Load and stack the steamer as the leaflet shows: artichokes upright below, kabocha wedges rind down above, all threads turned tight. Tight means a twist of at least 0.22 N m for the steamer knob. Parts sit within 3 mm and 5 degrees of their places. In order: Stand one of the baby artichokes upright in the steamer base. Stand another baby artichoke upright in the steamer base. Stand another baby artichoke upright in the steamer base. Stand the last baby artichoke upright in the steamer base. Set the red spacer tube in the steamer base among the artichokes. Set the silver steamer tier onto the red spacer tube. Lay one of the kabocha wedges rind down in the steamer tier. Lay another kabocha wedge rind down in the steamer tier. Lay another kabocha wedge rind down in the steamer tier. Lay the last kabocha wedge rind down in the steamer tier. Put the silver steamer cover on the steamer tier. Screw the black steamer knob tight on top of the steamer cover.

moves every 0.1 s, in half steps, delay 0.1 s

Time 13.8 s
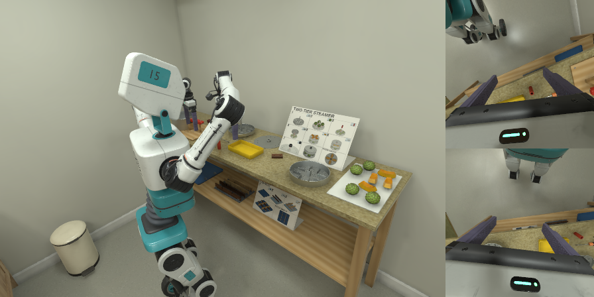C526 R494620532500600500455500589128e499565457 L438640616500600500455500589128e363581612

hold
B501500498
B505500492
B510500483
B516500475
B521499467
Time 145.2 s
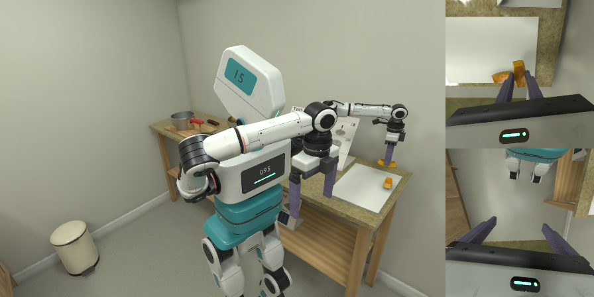C526 R552620393500600500584500554128e479566381 L685670523502600500560499580031e613603552

L397460460498488502500
L399466458498488502500
L405468462498488504500
L425474474498488504500
L450480485498490504500
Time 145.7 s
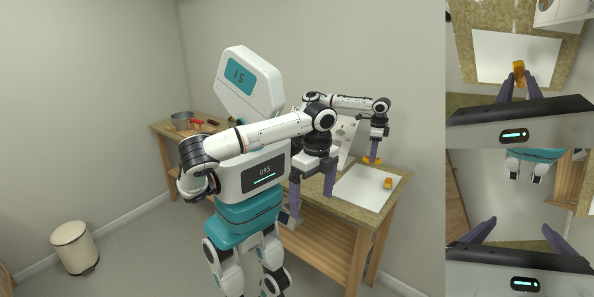C526 R551620393500600500584500554128e479566381 L659659513502600501551499586031e598595560

L474488493
hold
hold
hold
B499500501
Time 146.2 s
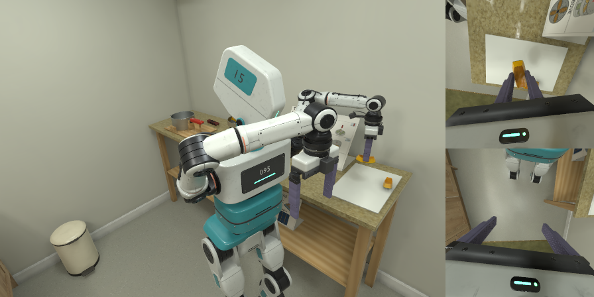C526 R552620393500600500584500554128e479566381 L654657512500600500548500588031e597594560

B495500506
B487500516
B478499528
L498500506 B469499538
R498498504 B461499548
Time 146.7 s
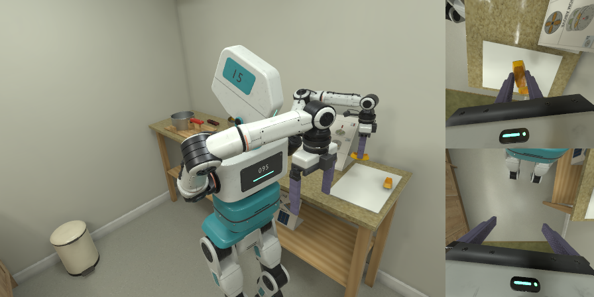C526 R553620402500600500580500560128e481566387 L648657526500600500542500591031e584594574

L498498504 B454498557
R500500504 B448497564
B444496569
L498500502 B441496573
L498500500 B440496575
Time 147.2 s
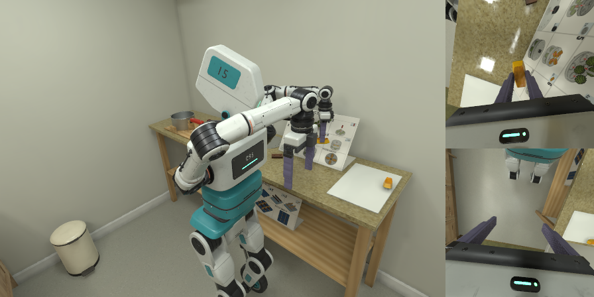C526 R551620437500600500564500577128e485566406 L613657581500600500520500598031e537594614

L498498500502498500500 B440496576
B440495574
R500500498 B443496571
B447497566
B452497560
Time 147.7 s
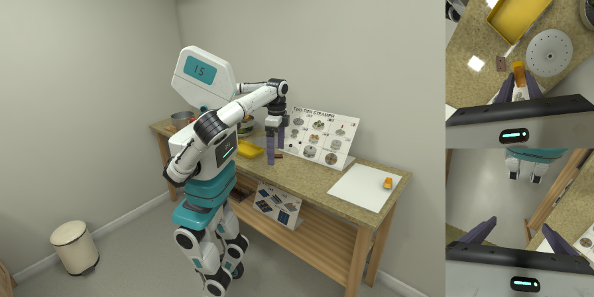C526 R537620477500600500540500592128e483566427 L556657632501600500490500600031e476594641

B459498552
B466498543
L504500498 B474499532
R502500496 B483500521
L504500498 B492500510
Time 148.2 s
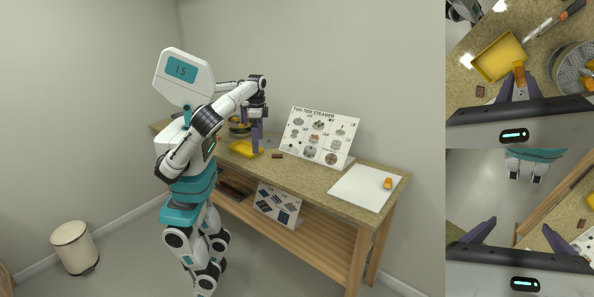C526 R524620497500600500523500597128e480566438 L517657654501600500473500596031e441594649

L506500496500502500500
L504500496
hold
hold
L488488510500492500500
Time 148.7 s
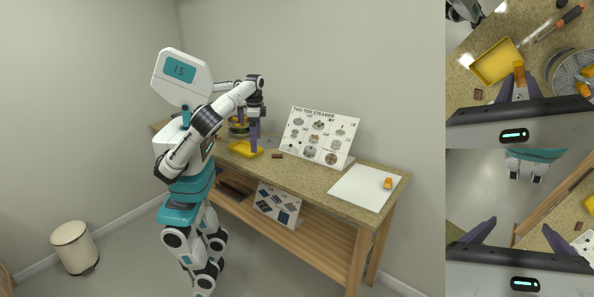C526 R524620498500600500523500597128e480566438 L516657654501600500473500596031e440594649

L479476524500482500500
L477474557500476500500
L480478592500472500500
L483484614500470502500
L485488618500470502500
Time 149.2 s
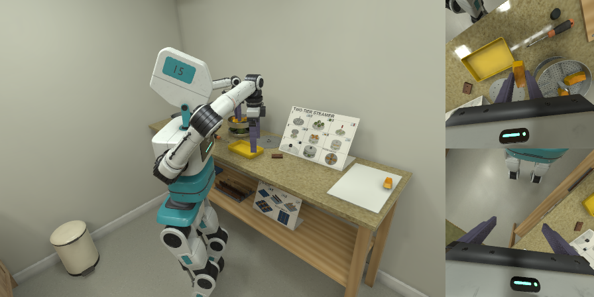C526 R524620498500600500523500597128e480566438 L510652670501600500454501589031e439593648

L487494618502470500500
L487502612502472500500
L488512586502480502500
L493520556504488502500
L499514528504494500500
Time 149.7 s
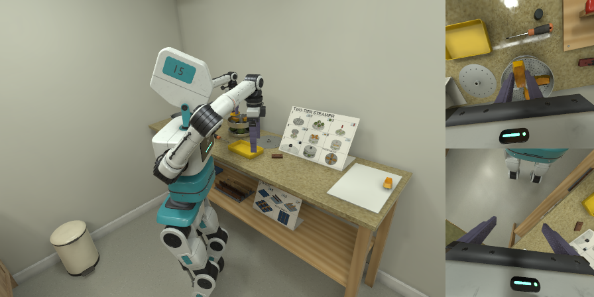C526 R524620498500600500522500597128e480566438 L506652698500600499435501576031e449596652

hold
L500500500
hold
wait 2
L502500498
L504500498
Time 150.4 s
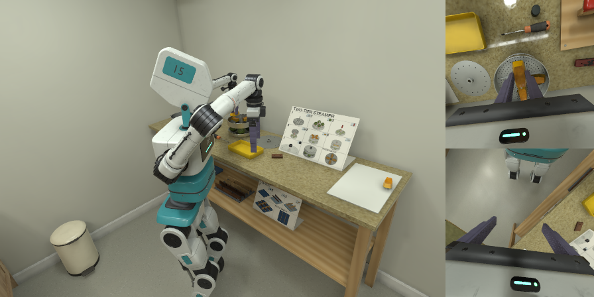C526 R524620498500600500523500597128e480566438 L506653700500600500433500575031e449596652

hold
hold
hold
L500526500
L500554500
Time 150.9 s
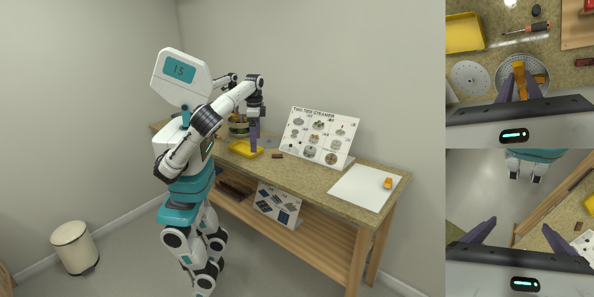C526 R524620498500600500522500597128e480566438 L507656700500600500433500575031e449597652

L500570500
L500570500
L500552500
L500530500
L500514500
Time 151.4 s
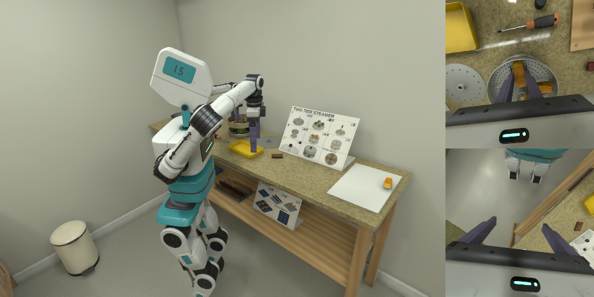C526 R524620498500600500522500597128e480566438 L507671700500600500433500575031e448601653

hold
hold
L500500500500500500525
hold
hold
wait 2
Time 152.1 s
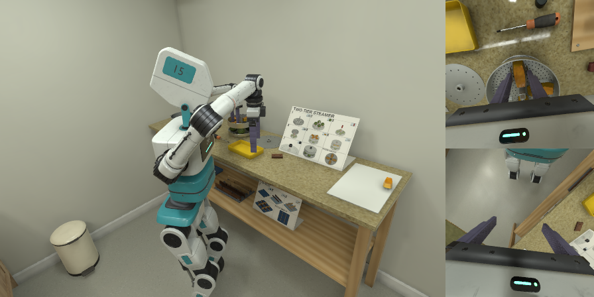C526 R524620498500600500523500597128e480566438 L507672700500600500433500575056e448601653

hold
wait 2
L500474498
L500452490500498500500
L499448460500490500500
L498456426500480500500e462464479
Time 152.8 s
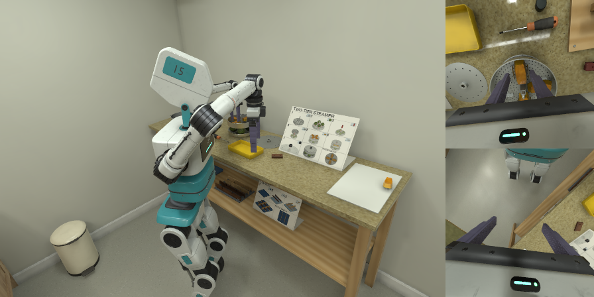C526 R524620498500600500522500597128e480566438 L507664696500600500431500572056e445598652

L498476398500472500500e451462473
L499498378498466500500
L501512376498464500500
L505520388498466500500
L520522420496468500500
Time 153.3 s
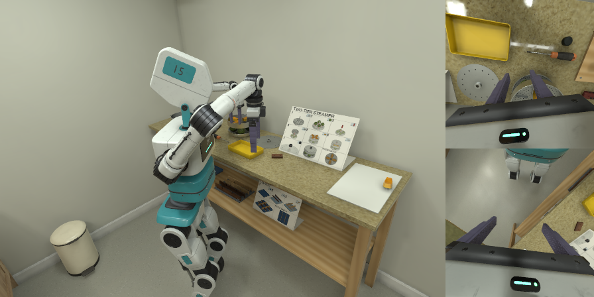C526 R524620498500600500523500597128e480566438 L507663665500600502412499548056e435590645

L533518453496474500500
L526512479496484500500
L508506494
hold
hold
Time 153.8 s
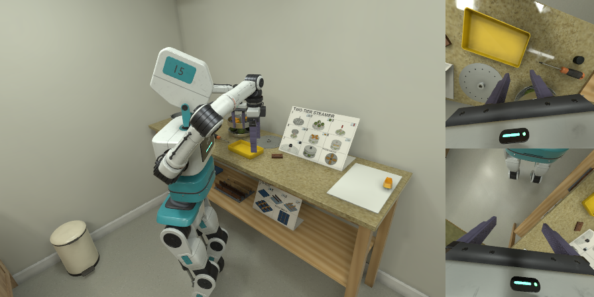C526 R524620498500600500522500597128e480566438 L511665659499600500407499536056e438589646

B501500499
B505500493
B513500483
B523499471
L506500496 B532499460
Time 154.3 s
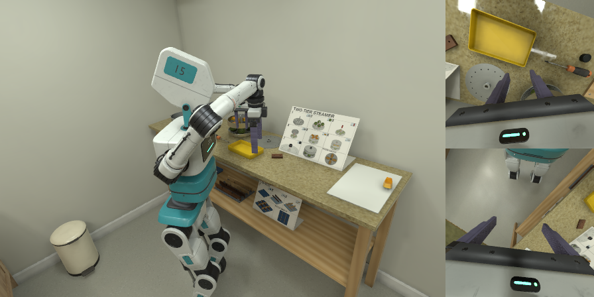C526 R527620492500600500527500596128e481566435 L523665654500600500409500541056e450589644

R504502496 B539498450
B545498441
B550497434
L502500498 B554496430
B557496427
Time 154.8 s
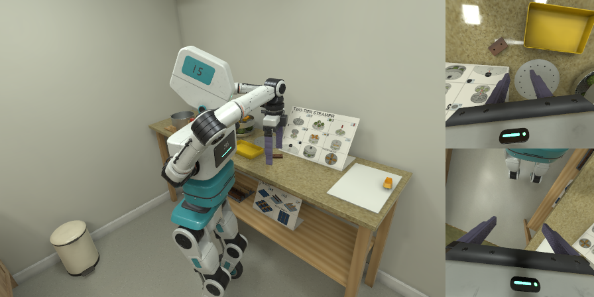C526 R542620463500600500549500587128e483566417 L576666621499600500421500561056e502589629

B558496425
R498500498 L500498500500502498500 B557496425
L500498500 B555496428
B551497434
B546497440
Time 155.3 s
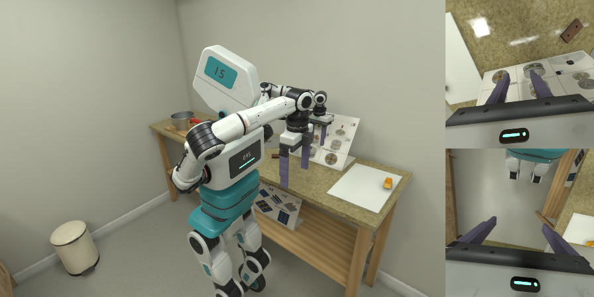C526 R550620423500600500571500570128e480566397 L626665566500600500442500581056e558589595

B540498448
L498500502 B532499457
R500498502 B524499468
R500498504 L498500504 B515500480
L498498504500498500500 B506500492
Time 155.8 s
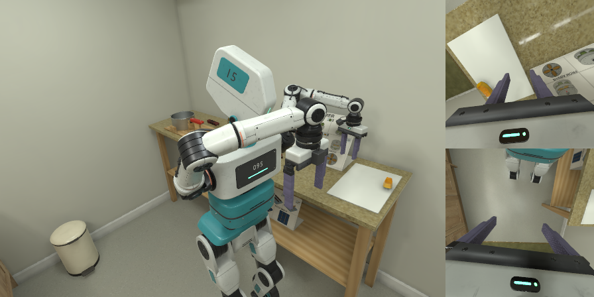C526 R549620402500600501581500559128e477566386 L646665532500600500454500589056e582589571

R500500504 L498500506
L498500504
hold
hold
R500500500
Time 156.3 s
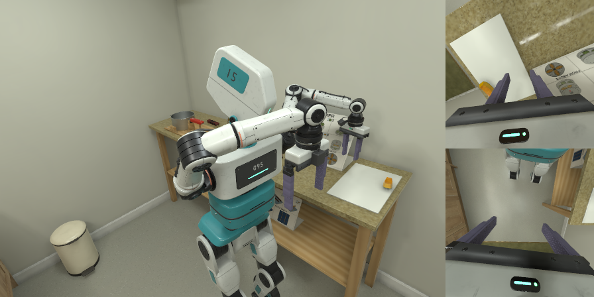C526 R549620403500600500581500559128e477566387 L646665532500600500454500589056e582589571

hold
hold
hold
L516506486500492500500
L535512469500484500500
L561518453500476500500
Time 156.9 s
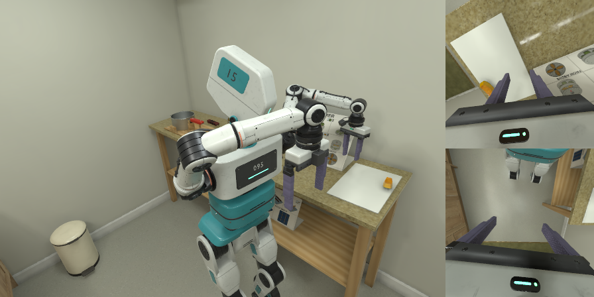C526 R549620403500600500581500559128e477566387 L649666530500600500450500587056e587590569

L583524442500470500500
L595526438500466500500
L597528438500464498500
L587530444500468496500
L577532450500474496500
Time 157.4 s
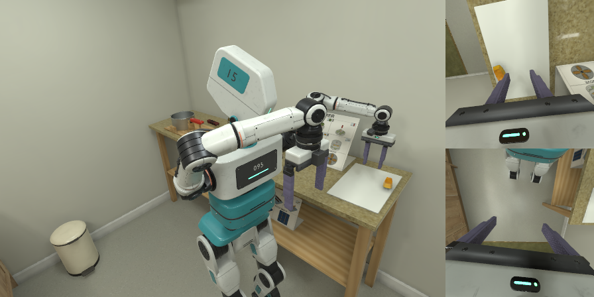C526 R549620403500600500581500559128e477566387 L672673514499600500426499568056e612604555

L561534461500480498500
L543540473500488498500
L526530483500494498500
L510512492
hold
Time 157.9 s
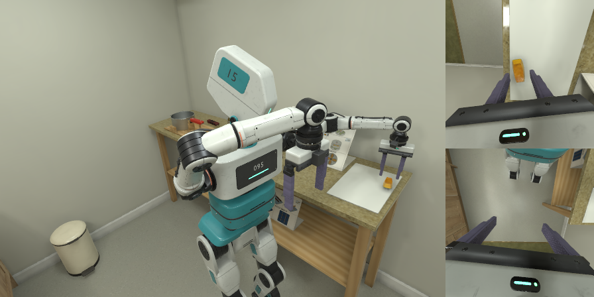C526 R549620403500600500581500559128e477566387 L684682506499600500418499557056e622625546

hold
hold
hold
L500500502
hold
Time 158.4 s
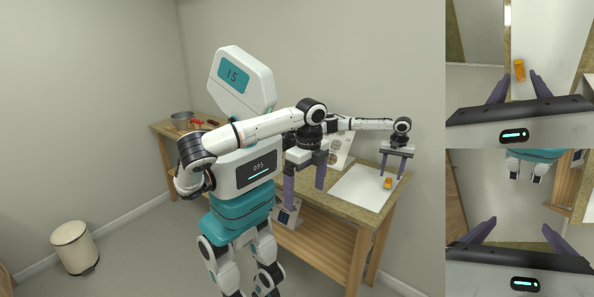C526 R549620403500600500581500559128e477566387 L684682506500600500418500557056e621624547

hold
L500500500
hold
L500504500
L500522502500498500500
L500540502
L500540500
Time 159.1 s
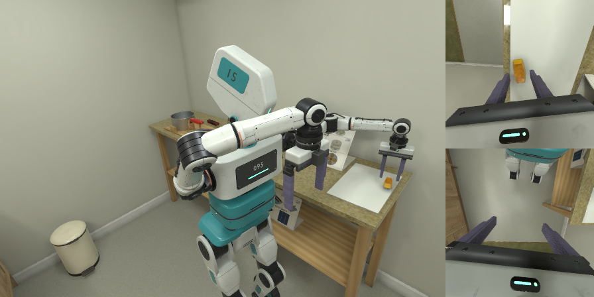C526 R549620403500600500581500559128e477566387 L684686507500600500418500557056e621623547

L500532498
L500518500
hold
hold
hold
L500500500500500500460
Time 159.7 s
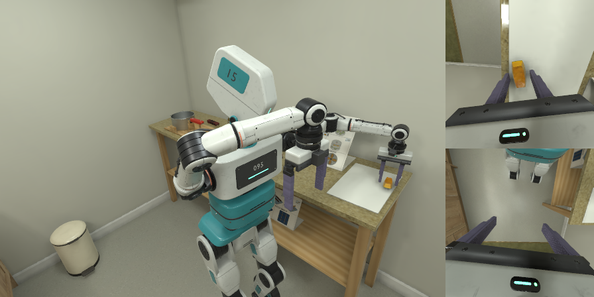C526 R549620403500600500581500559128e477566387 L684691507500600500418500557056e621623547

L500500500500500500460
L500500500500500500460
hold
L500500500500500500460
L500500500500500500467
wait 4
L500476500
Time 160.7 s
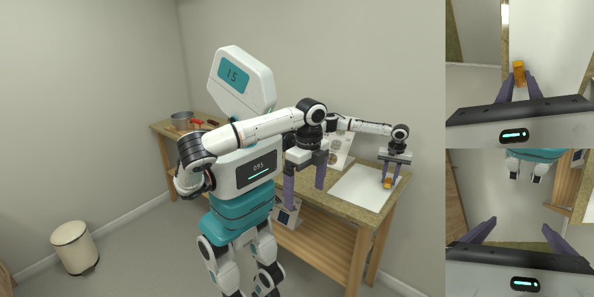C526 R549620403500600500581500559128e477566387 L684691507500600500418500557031e621623548

L498448500
L486420502500494500500
L468404509500488500500
L446416515500480500500
L428440520500472500500
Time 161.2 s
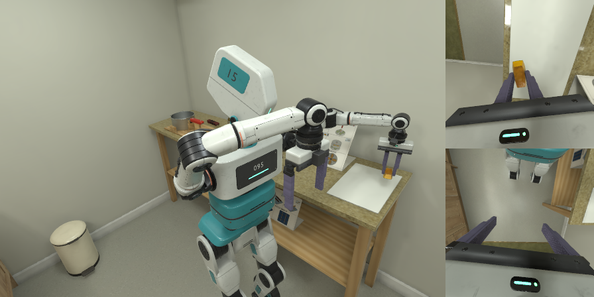C526 R549620403500600500581500559128e477566387 L679672508501600500414501551031e616608552

L417452524498466502500
L403458528498462502500
L405464528498462502500
L427472526498470502500
L456482519500480504500
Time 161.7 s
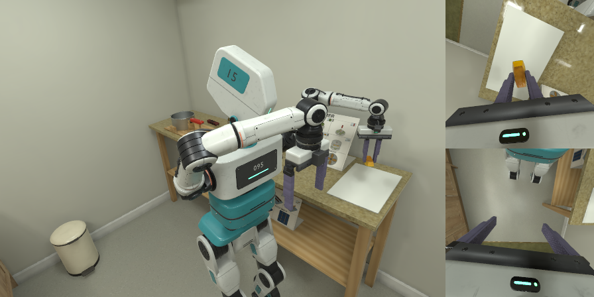C526 R549620403500600500581500559128e477566387 L656660515502600500402502521031e595589564

L482494508
L496500500500498502500
hold
hold
B498500501
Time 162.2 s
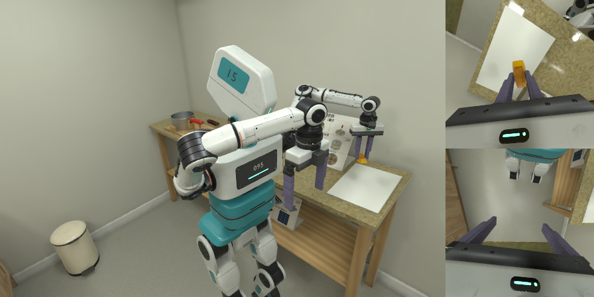C526 R549620403500600500581500559128e477566387 L652659516500600500401500515031e594588564

B494500502
B486500505
B478500507
L498498504 B471500510
B464499513
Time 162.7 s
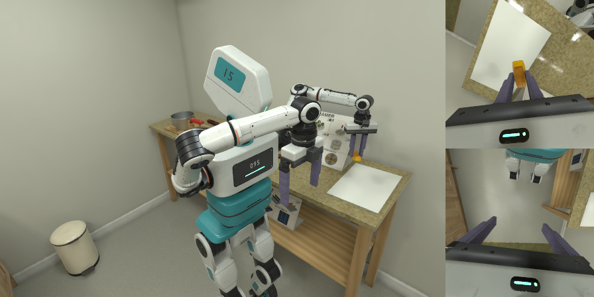C526 R546620411500600500580500560128e474566393 L645659527500600500401500513031e586588574

B457499515
B451499516
B446499518
B442499520
B438499522
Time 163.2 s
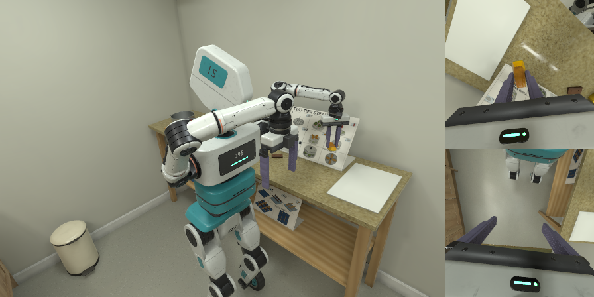C526 R533620436500600500575500566128e462566414 L625659559500600500400500506031e562588601

B435499523
L498500502 B433499523
B431498524
R500500500 B431498524
B431499524
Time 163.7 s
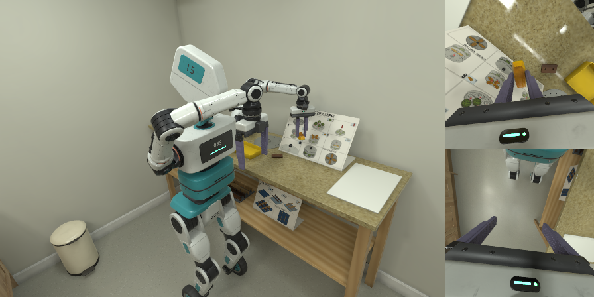C526 R513620470500600500569500572128e445566441 L593659600500600500400500497031e527588636

B432499524
B434498523
B437498522
L500498498 B440499521
B444499519
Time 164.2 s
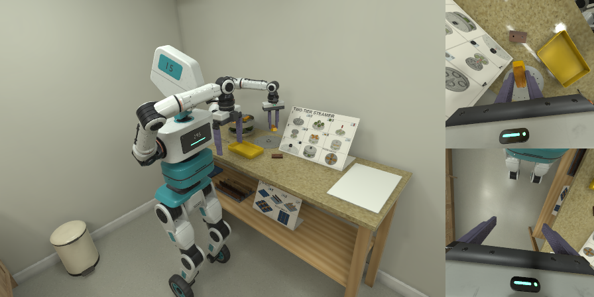C526 R492620499500600500562500578128e426566464 L560659636500600500401500488031e491588667

B449499517
L502500498 B455500516
B462500514
B469500511
B475500508
